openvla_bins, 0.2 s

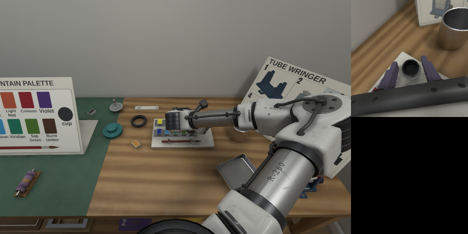R 125 20 745, 56 3 83, 71 49 -50, 51. Base. Head 0 45. Camera 598, 0 -71 -71

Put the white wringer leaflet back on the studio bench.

134 107 98 119 137 144 117 128 128 128 128 128
